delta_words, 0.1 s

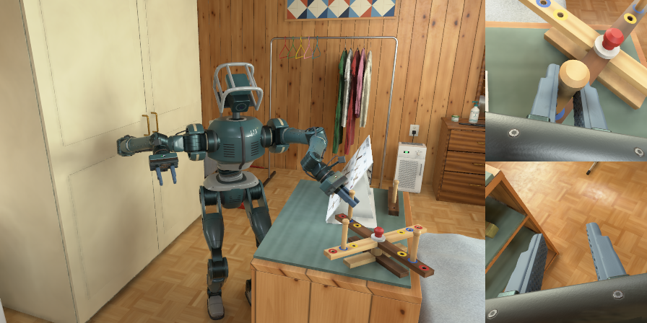R -294 521 1351, 29 58 -77, -94 0 -35, 41. L 386 548 1200, 67 57 -48, -59 0 -81, 16. Base. Camera 1544, 0 31 95, 100 1 0

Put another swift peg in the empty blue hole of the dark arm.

L down 1 close 1 B500500500
